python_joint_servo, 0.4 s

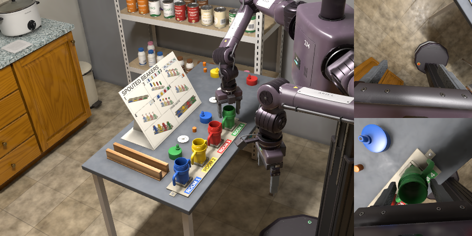R joints 85 75 -125 118 -54 -18 -150, 315 -327 87, 0 0 -100, -99 -12 0, 74. L joints 143 75 -141 133 -83 10 142, 342 311 299, 0 0 -100, 0 -100 0, 110. Torso joints 890. Base. Camera 656 1202 1183, -6 -81 -58, -99 12 -8
right.servo_j([1.485, 1.314, -2.177, 2.054, -0.949, -0.322, -2.621])
right.gripper.move(0.074)
left.servo_j([2.503, 1.313, -2.457, 2.316, -1.451, 0.170, 2.485])
left.gripper.move(0.110)
torso.move(0.890)
base.move(0.000, 0.000, 0.000)

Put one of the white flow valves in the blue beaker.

right.servo_j([1.484, 1.310, -2.176, 2.053, -0.949, -0.323, -2.617])
